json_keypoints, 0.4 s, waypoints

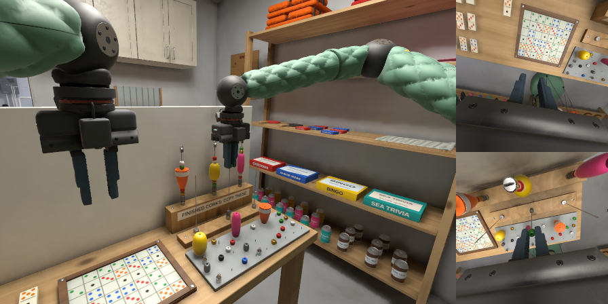R 707 56 207, 0 0 -100, 5 -100 0, 12. L 568 410 256, 0 0 -100, 5 -100 0, 24. Camera 215 438 401, 77 -58 -25, -60 -80 3
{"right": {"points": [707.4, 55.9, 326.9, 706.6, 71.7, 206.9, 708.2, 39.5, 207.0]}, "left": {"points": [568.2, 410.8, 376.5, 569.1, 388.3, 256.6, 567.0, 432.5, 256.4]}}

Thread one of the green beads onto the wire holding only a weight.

{"right": {"points": [707.7, 56.0, 293.5, 707.3, 66.0, 173.5, 708.3, 45.6, 173.5]}, "left": {"points": [568.1, 410.9, 376.4, 569.0, 388.5, 256.5, 566.9, 432.7, 256.4]}}
